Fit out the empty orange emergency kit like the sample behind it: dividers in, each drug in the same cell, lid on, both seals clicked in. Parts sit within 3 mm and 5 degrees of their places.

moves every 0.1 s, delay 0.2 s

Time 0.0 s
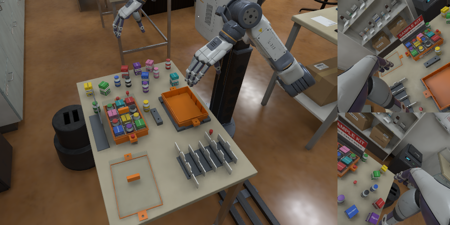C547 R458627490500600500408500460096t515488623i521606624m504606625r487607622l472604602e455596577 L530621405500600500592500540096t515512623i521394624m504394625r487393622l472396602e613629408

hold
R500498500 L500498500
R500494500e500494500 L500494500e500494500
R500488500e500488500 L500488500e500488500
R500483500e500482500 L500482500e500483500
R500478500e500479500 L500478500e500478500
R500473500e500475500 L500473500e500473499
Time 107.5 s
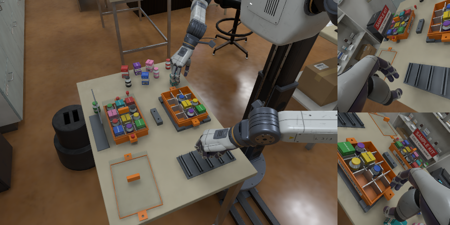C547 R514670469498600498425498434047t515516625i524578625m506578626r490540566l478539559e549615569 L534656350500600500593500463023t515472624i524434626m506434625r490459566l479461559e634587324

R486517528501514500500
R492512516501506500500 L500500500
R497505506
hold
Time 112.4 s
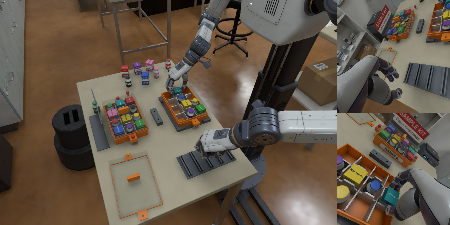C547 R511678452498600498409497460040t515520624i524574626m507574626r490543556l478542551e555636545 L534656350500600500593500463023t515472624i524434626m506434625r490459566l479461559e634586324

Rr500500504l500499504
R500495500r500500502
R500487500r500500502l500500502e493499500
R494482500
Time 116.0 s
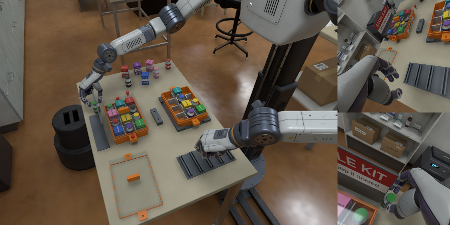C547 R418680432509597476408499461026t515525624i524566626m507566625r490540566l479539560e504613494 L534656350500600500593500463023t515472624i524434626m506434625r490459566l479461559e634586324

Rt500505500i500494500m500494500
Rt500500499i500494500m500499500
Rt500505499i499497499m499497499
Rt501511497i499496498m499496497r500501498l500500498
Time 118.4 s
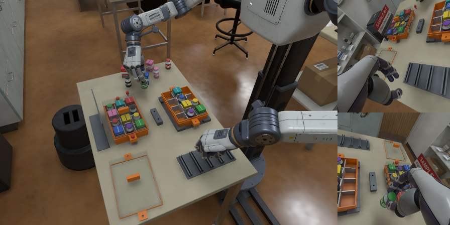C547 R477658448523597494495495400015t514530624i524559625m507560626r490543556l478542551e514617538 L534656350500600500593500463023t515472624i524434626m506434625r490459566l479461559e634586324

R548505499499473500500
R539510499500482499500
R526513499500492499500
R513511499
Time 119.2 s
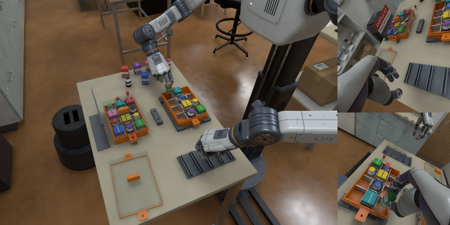C547 R500663447524597504538495408015t514530624i524559625m507560626r490543556l478542551e517620537 L534656350500600500593500463023t515472624i524434626m506434625r490459566l479461559e634586324

R500500500500500500500t503515495m499492496
R500505500
R500517500499500502500
R501528500498500503500t502513497i498494498m499493497
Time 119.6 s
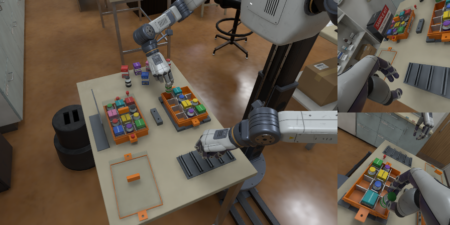C547 R500663447524597504538495408015t515530624i524559625m507560626r490543556l478542551e517620537 L534656350500600500593500463023t515472624i524434626m506434625r490459566l479461559e634586324

R501531500t502510498m500494498
R500527501
R499520500t502511497i499495498m500495498
R500512500t501512497
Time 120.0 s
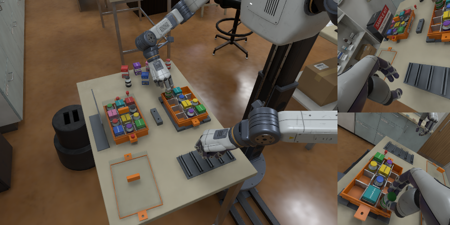C547 R500674447521598502538494408015t516529625i524559626m506560626r490543556l478542551e520623536 L534656350500600500593500463023t515472624i524434626m506434625r490459566l479461559e634586324

R500505500
hold
hold
Rt501509498i499495499m500496498
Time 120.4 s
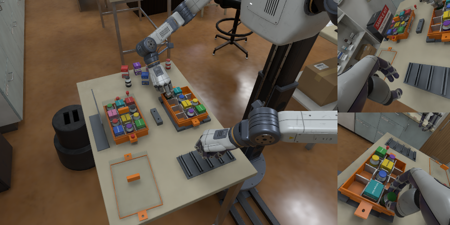C547 R500678447521598502538494408015t516529624i524560625m506560626r490543556l478542551e521624535 L534656350500600500593500463023t515472624i524434626m506434625r490459566l479461559e634586324

R500500500t500503499i500498499m500498499
Rt500499500i500501500m500501500
Rt500497500i500503500m500503500
R500500500t500495500i500505500m500505500
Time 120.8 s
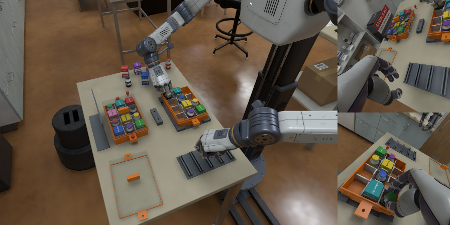C547 R500678447521598502538494408017t516528625i524560625m506560626r490543556l478542551e521624535 L534656350500600500593500463023t515472624i524434626m506434625r490459566l479461559e634586324

Rt500485500i500517500m500518500r500500503l500500502
Rt500489500m500516500r500498506l500499504
Ri500511500m500511500r500499504l501498506
Rr500498506l500499503
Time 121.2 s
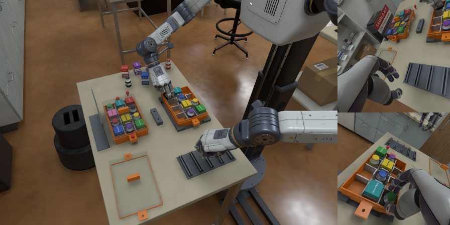C547 R500678447521598502538494408043t515517625i524575626m506575626r490543559l478542553e521624535 L534656350500600500593500463023t515472624i524434626m506434625r490459566l479461559e634586324

Rr500498503l500500502
Rr500498503l500500502
Rt500501500r500500502
hold
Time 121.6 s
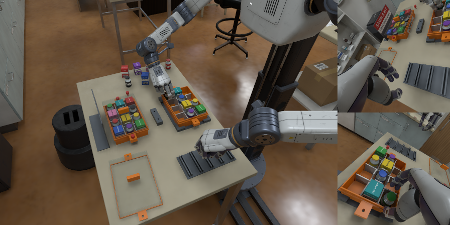C547 R500678447521598502538494408048t515515625i524578626m506578626r490540565l478540558e521624535 L534656350500600500593500463023t515472624i524434626m506434625r490459566l479461559e634586324

hold
Rl500499501
R500493500
R499485501
R495480512500502501500l501500501
R490481526501506502500
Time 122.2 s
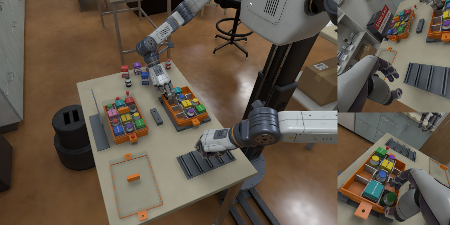C547 R500675447521598502538494408047t515516625i524578626m506578626r490540566l478539559e520623536 L534656350500600500593500463023t515472624i524434626m506434625r490459566l479461559e634586324

R484486544501513503500
R479491556501519505500
R476496564501522506500
R475499565501523507500
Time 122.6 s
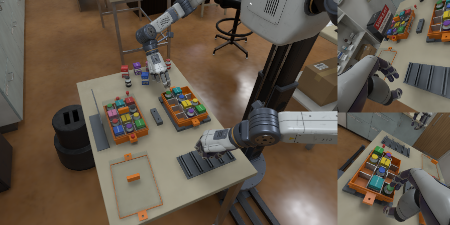C547 R494669463516599501522497403047t515516625i524578626m506578626r490541566l479539560e524616552 L534656350500600500593500463023t515472624i524434626m506434625r490459566l479461559e634586324

R475502564501523507500
R475504564501523507500
R475506563501523506500
R476508561501522506500e513458527
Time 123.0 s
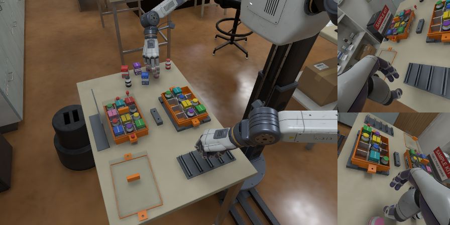C547 R484670490506600498490499401047t515516625i524578626m506578626r490541566l479539560e534600572 L534656350500600500593500463023t515472624i524434626m506434625r490459566l479461559e634586324

R480512551501515505500
R486516536501508503500
R493513518
R497505506
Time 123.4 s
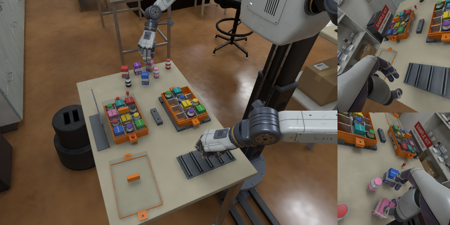C547 R475674511500600498468498405047t515516625i524578626m506578626r490541566l479539560e538590579 L535656350500600500593500463023t515472624i524434626m506434625r490459566l479461559e634586324

hold
hold
hold
R500504500t500505500i500494500m500494500
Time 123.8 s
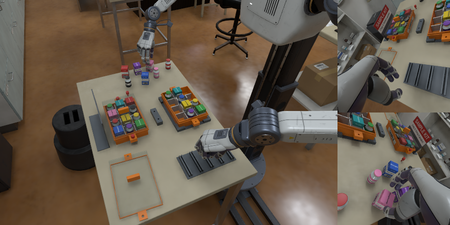C547 R475675512499600498468498405047t515516625i524578626m506578626r490541566l479539560e539590579 L534656350500600500593500463023t515472624i524434626m506434625r490459566l479461559e634586324

R500508500500501500500
R501512499t500505500i500494500m500494500
R500512500t499504500i500494500m500494500
R500508500t499504500i500494500m500494500
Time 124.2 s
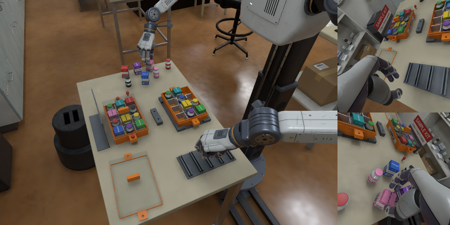C547 R475678512499600499467498406037t516520625i524572626m506572626r490541566l479539560e539593579 L534656350500600500593500463023t515472624i524434626m506434625r490459566l479461559e634586324

R500502500t500504500i500494500m500494500
Rt500503499i500498499m500498499
Rt501510498i499497499m500496498r500500498l500500498
R500501500t502515496i499495498m500494497r500500497
R500499500t502516496i499493498l501500497
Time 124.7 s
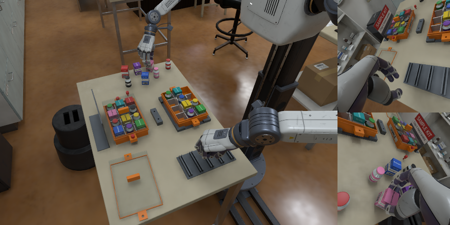C547 R475680512499600499467498406032t515521625i524568626m506568626r490541566l479539560e540594578 L534656350500600500593500463023t515472624i524434626m506434625r490459566l479461559e634586324

R500491500i499492498m499493497r500500497
R500481498500499500500t501515497r500500497l501500498
R503469490500496500500l500500498
R508462481500492500500m500493498r500500497l500500498
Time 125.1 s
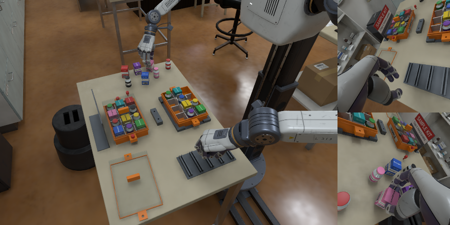C547 R475678512499600499467498406030t516523624i524568625m506568625r490540562l479539557e539591579 L534656350500600500593500463023t515472624i524434626m506434625r490459566l479461559e634586324

R514462468500488500500
R518467456499485500500r500501497l500501498
R521476449499484499500
R523483445499484499500
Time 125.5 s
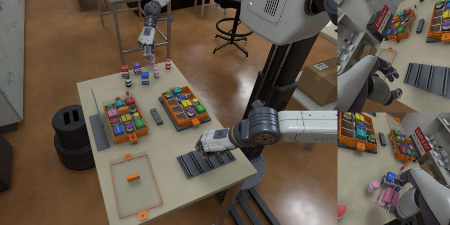C547 R479663503499600499479498402030t515523624i524568625m506568625r491540559l479540554e535586579 L534656350500600500593500463023t515472624i524434626m506434625r490459566l479461559e634586324

R523489444500484500500t500515497r499501498l500501498
R523493444499484500500
R523496444499484500500
R523499444499483499500
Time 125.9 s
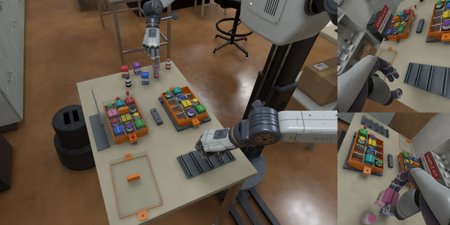C547 R488657480500600498502498400030t515523624i524568625m506568625r490542557l479541552e530601569 L534656350500600500593500463023t515472624i524434626m506434625r490459566l479461559e634586324

R523501443500483500500r500502499
R523504443500484500500
R523507444499486500500
R522510449499488500500
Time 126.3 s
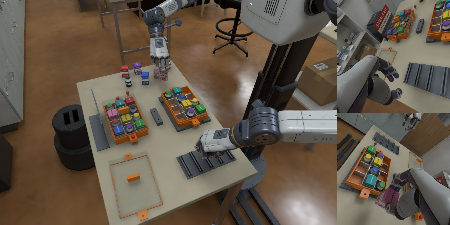C547 R497657457501600498525498403030t515523624i524568625m506568625r490543556l478541551e522615551 L534656350500600500593500463023t515472624i524434626m506434625r490459566l479461559e634586324

R517512461499493500500
R512513474500497500500
R505510488500499500500
hold
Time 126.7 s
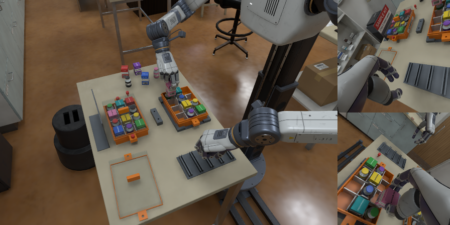C547 R505661438501600497539497408030t514523624i524568625m506568625r490543556l478541551e519623535 L534656350500600500593500463023t515472624i524434626m506434625r490459566l479461559e634586324

hold
hold
hold
R501512500500501501500
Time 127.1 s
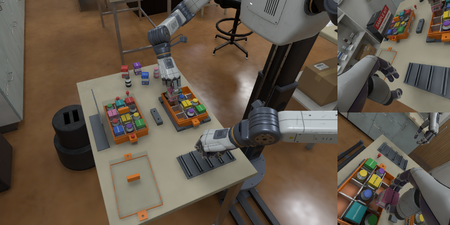C547 R505663436501600497540497408030t514523624i524568625m506568625r490543556l478541551e519623534 L534656350500600500593500463023t515472624i524434626m506434625r490459566l479461559e634586324

R501525500501501501500t502515497
R501532500
R500529500
R500522500
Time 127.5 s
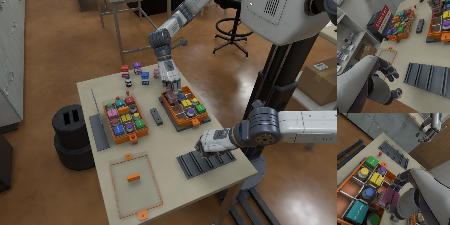C547 R506669436500600498539498408030t515523624i524568625m506568625r490543556l478541551e522625534 L534656350500600500593500463023t515472624i524434626m506434625r490459566l479461559e634586324

R500515500
R500508500
hold
hold
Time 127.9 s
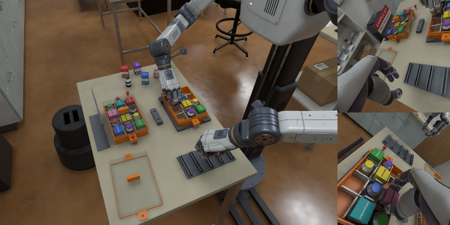C547 R505678436501600498539498408030t515523624i524568625m506568625r490543556l478541551e523627533 L534656350500600500593500463023t515472624i524434626m506434625r490459566l479461559e634586324

hold
Rt501508498i500496499m500496499
R500500500t501500500i500499500m500499500
Rt500498500i500502500m500502500
Rt500496500i500504500m500504500
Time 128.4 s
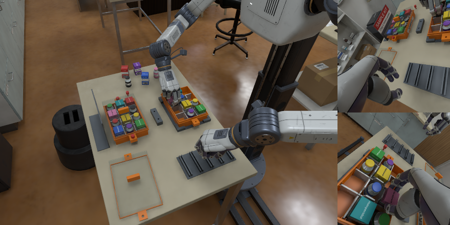C547 R505678436500600498539498408031t515522624i524568625m507568626r490543556l478541551e523627533 L534656350500600500593500463023t515472624i524434626m506434625r490459566l479461559e634586324

Ri500505500m500505500
Ri500503500m500503500
Rt499500500i500502500m500502500r500498504l500500503
Rt500501500l500499503
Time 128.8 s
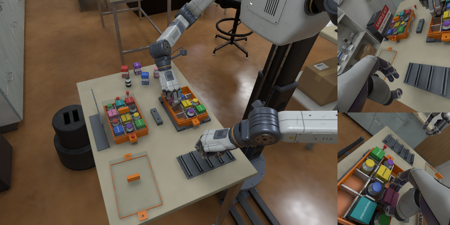C547 R505678436500600498539498408039t515519624i524573625m507573626r490543556l478541551e523627533 L534656350500600500593500463023t515472624i524434626m506434625r490459566l479461559e634586324

Rr500499504l500500503
Rr500499504l500500502
R500496500r500499505l500500502
R500488500
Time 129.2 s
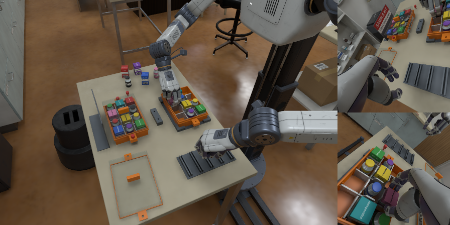C547 R505678436500600498539498408039t515519624i524573625m507574626r490541560l478541555e523627533 L534656350500600500593500463023t515472624i524434626m506434625r490459566l479461559e634586324

R499482507l501498503
R499481519r500500502l501498503
R498485536500498500500l501499503
R496490553500495500500
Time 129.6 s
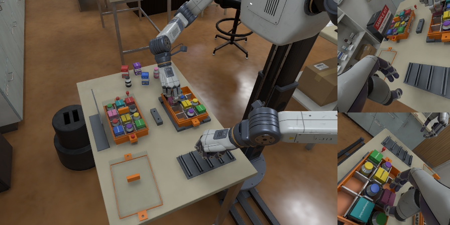C547 R505672439500600498539498408039t515519624i524574625m507574626r490540565l479539558e522625537 L534656350500600500593500463023t515472624i524434626m506434625r490459566l479461559e634586324

R495494563500493500500
R495497567501493499500
R495499568501493499500
R494501567500492499500
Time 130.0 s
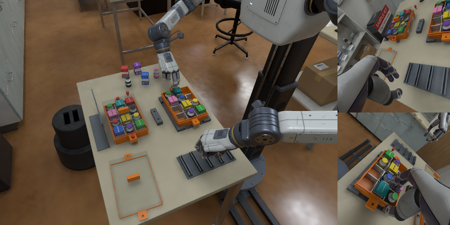C547 R504669463500600498546498411039t515519624i524574625m507574626r490540566l479539559e525613556 L534656350500600500593500463023t515472624i524434626m506434625r490459566l479461559e634586324

R494503567500492500500
R495504566501493500500
R495506567501493500500
R495507566500493499500
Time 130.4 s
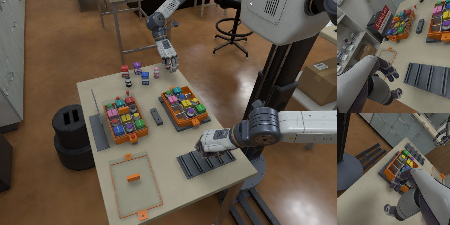C547 R502670491500600498555498417039t515519624i524574625m507574626r490540566l479539559e531597572 L534656350500600500593500463023t515472624i524434626m506434625r490459566l479461559e634586324

R495510557500494499500
R496514543
R498513526
R499507511
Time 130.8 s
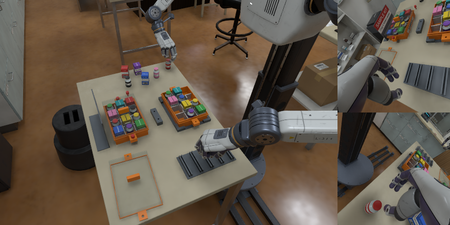C547 R501673514501600498561498421039t515519624i524574625m507574626r490540566l479539559e533585579 L534656350500600500593500463023t515472624i524434626m506434625r490459566l479461559e634586324

R500502502
hold
hold
R500504500t500505500i500495500m500494500
